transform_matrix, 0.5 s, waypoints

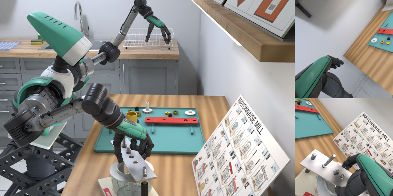R 486 -590 147, -2 2 -100, 91 41 -1, 50, tips 15 13 124, 23 78 125, 6 79 125, -10 43 56, -22 42 51. L 529 394 293, 0 1 -100, -94 34 1, 96, tips 15 12 123, 21 -106 124, 4 -106 125, -13 -107 122, -28 -104 102. Base. Camera 575 -1439 640, -5 94 -35, 100 5 0
right matrix: -0.414 0.910 -0.022 0.486 0.910 0.415 0.017 -0.590 0.025 -0.013 -1.000 0.147; gripper: 0.050; thumb: 0.015 0.013 0.124; index: 0.023 0.078 0.125; middle: 0.006 0.079 0.125; ring: -0.010 0.043 0.056; little: -0.022 0.042 0.051
left matrix: -0.341 -0.940 -0.004 0.529 -0.940 0.341 0.007 0.394 -0.006 0.006 -1.000 0.293; gripper: 0.096; thumb: 0.015 0.012 0.123; index: 0.021 -0.106 0.124; middle: 0.004 -0.106 0.125; ring: -0.013 -0.107 0.122; little: -0.028 -0.104 0.102
base: 0.000 0.000 0.000

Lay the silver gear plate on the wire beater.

right matrix: -0.414 0.910 -0.023 0.485 0.910 0.414 0.017 -0.589 0.025 -0.013 -1.000 0.130; gripper: 0.036; thumb: 0.018 0.043 0.117; index: 0.023 0.063 0.123; middle: 0.005 0.064 0.121; little: -0.021 0.041 0.052
left matrix: -0.341 -0.940 -0.003 0.529 -0.940 0.341 0.007 0.395 -0.005 0.006 -1.000 0.293
